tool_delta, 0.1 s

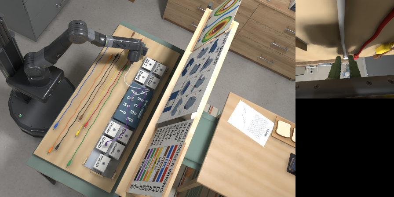R 222 1632 1129, 32 58 75, -92 0 39, 17. Base. Camera 1667, 14 90 40, 99 -16 0

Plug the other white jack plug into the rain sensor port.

R500500500500500500483 B500500500
